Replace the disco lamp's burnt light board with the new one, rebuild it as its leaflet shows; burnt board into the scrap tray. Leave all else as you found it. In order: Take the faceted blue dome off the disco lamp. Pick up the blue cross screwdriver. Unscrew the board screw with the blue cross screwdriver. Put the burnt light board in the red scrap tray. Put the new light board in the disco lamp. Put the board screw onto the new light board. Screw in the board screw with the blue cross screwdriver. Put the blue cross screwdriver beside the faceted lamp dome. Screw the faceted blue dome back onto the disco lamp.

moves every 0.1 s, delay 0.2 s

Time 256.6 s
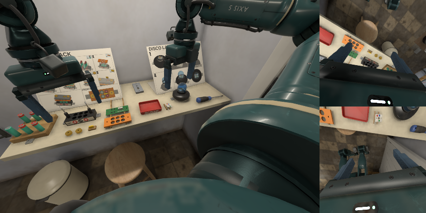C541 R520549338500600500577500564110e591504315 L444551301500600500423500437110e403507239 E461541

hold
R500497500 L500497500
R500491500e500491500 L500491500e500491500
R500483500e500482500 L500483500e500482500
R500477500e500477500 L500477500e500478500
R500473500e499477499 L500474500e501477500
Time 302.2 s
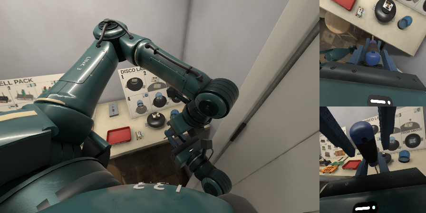C540 R512588314446500584584500554027e566617203 L517579306477591536584500554051e471513332 E533540

L500500500500500500466
hold
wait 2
R500500500500500500523
L500500499e500495498
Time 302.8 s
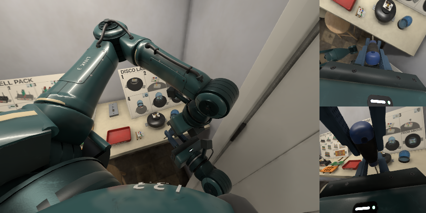C540 R512588314446500584584500554027e566617203 L517579306477590536584500554033e471513332 E533540

Le500493498
hold
hold
hold
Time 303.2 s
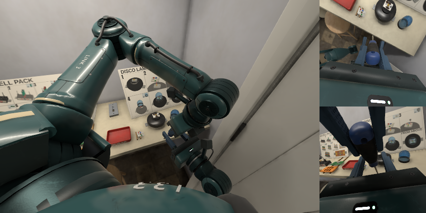C540 R512588314446500584584500554050e566617203 L517579306477591536584500554033e471512331 E533540

hold
L500500500e499495498
L498495503e495491497
L494486509e485491499
L490477516499501500500e474492500
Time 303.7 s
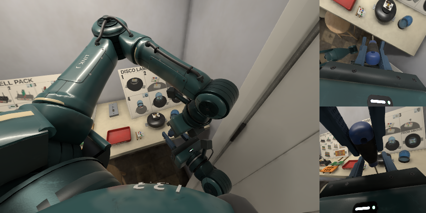C540 R512588314446500584584500554050e566617203 L517579306477591536584500554033e471511331 E533540

L486469522499502500500e465490498
L485468529497509501500e457486494
L486474535493521502500e451495496
L489482539490532501500e451512500
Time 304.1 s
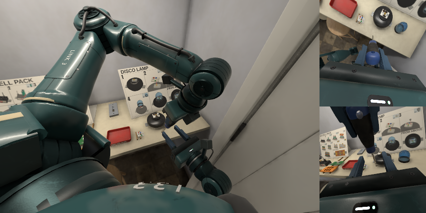C540 R512588314446500584584500554050e566617202 L512570313478591535585500553033e460507330 E533540

L491490540488539502500e456520501
L492494539488543503500e464522500
L493494538488544502500e471522500
L491495538487544502500e478517499
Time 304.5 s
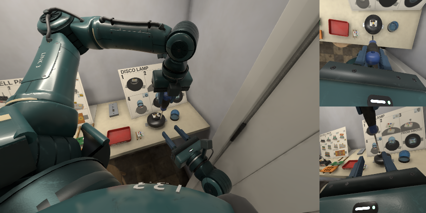C540 R512588314446500584584500554050e566617202 L507562329490595528599508511033e439510329 E533540

L490495538487544502500
L491495537488543502500
L492500529490535502500
L495505519493524502500
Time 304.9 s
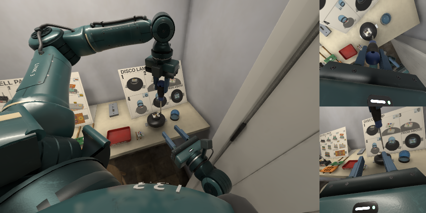C540 R512588314446500584584500554050e566617203 L504559346500599512584506447033e430518329 E533540

L497510510497513501500
L499513504
L500512501
L500509500500500500500
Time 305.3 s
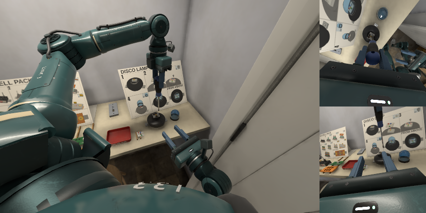C540 R512588314446500584584500554050e566617202 L501561355500600500558500419033e431521331 E533540

L500505499
hold
hold
hold
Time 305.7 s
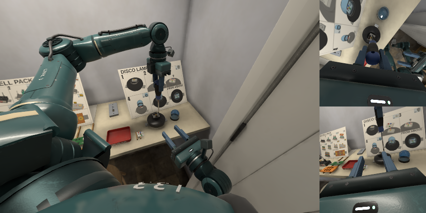C540 R512588314446500584584500554050e566617203 L501565355500600500557500418033e431523331 E533540

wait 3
L499502501
L498503501e499498499
L498504501
L500503500
L500504500
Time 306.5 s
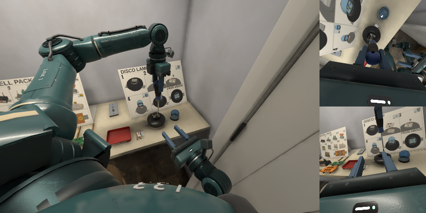C540 R512588314446500584584500554050e566617203 L501566356500600500558500418033e430523331 E533540

L500505500500497500500
L500505501500480500500
L500505501500463501500
L500505500500455501500e499497499
